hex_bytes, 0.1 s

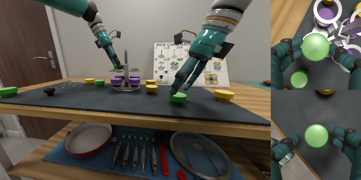R 135 74 264, -26 93 25, 69 0 72, 63, tips 0 -41 146, 12 40 147, -12 39 147. L -87 16 470, 43 89 12, 27 0 -96, 46, tips 0 32 145, 12 -31 147, -12 -31 147. Camera 143, 0 30 95, 100 0 0

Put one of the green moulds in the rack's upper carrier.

7E37FB85780080080090D8008298008007D98008007D980080C8047FF8008008009B68008168018007F18008007F2800
